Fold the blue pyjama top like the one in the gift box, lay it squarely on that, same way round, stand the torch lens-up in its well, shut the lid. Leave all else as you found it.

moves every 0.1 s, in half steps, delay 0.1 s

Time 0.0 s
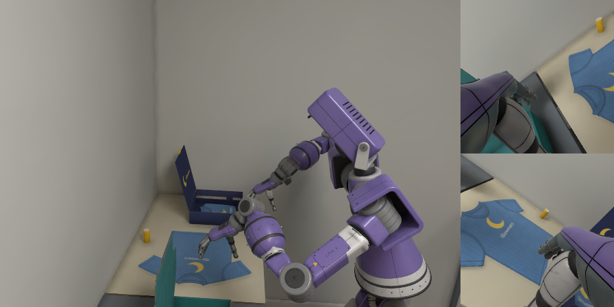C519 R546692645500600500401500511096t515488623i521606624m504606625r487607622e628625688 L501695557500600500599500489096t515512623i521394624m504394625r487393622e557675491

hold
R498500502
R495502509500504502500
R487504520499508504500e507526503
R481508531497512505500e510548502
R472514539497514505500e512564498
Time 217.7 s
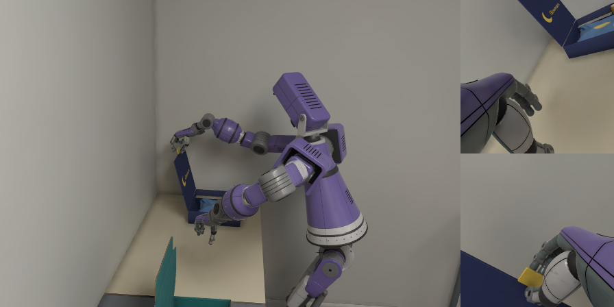C519 R446662741476597505405475517023t515528624i524567625m506566625r490540566e551644726 L487706604491599511561515422054t515488624i523419625m506419625r490459566e543617534

R504504499t500503499i500499500m500498500
R506500499t500505498i499498499m500497499r500501498
R508500501500500502500t501507498i499497499m500496499r500500497
R510498500r500500497
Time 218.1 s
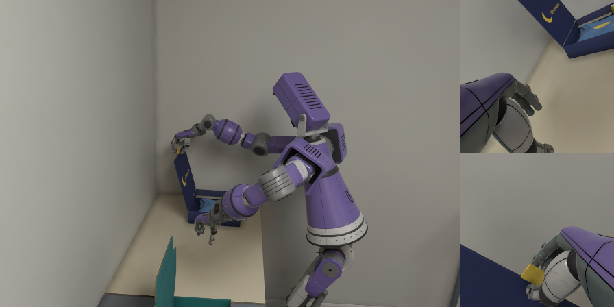C519 R447663741476597505405475517014t515534623i523564625m506563624r490541564e552647728 L487706604491599511561515422054t515488624i523419625m506419625r490459566e543617534

R510498500t500495502i501502501m500502501r500500503
R510496498500500502500t500498501i501501500m500501500r500500503
R512496498t499494502i501501501m500502501r500500503
R516496500
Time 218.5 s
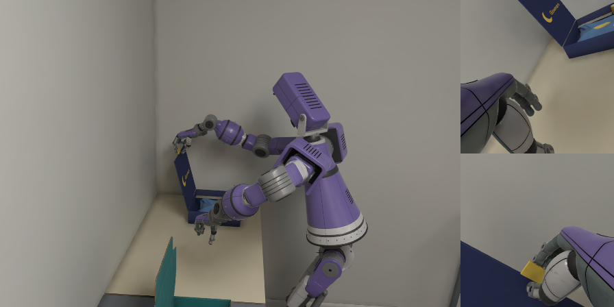C519 R449662741474596505405473517014t516534624i524563625m506563625r490540565e554650730 L487706604491599511561515422054t515488624i523419625m506419625r490459566e543617534

R516496500500500502500r500500501
R518498497
R518498497500500502500
R520498499501500504500
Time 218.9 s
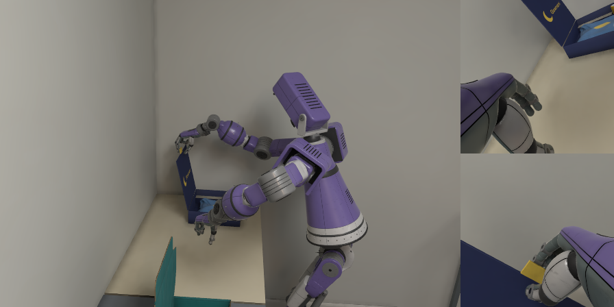C519 R452662740473596505405472517018t515531625i524563626m506563625r490540566e556652731 L487706604491599511561515422054t515488624i523419625m506419625r490459566e543617534

R522498499
R524496498498500502500
R524496498500500502500
R524498498501500504500
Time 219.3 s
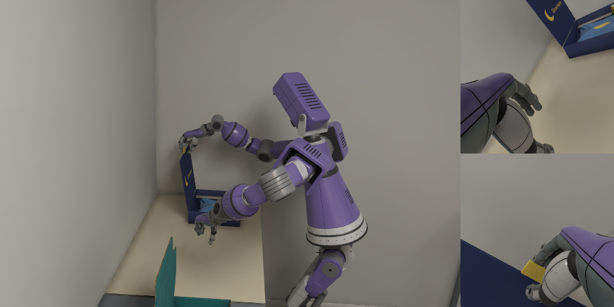C519 R457661740470595505406470517018t515531625i524563626m506563625r490540566e560658735 L487706604491599511561515422054t515488624i523419625m506419625r490459566e543617534

R524498498
R526500498500500502500
R526500498500500502500
R526500498501500504500
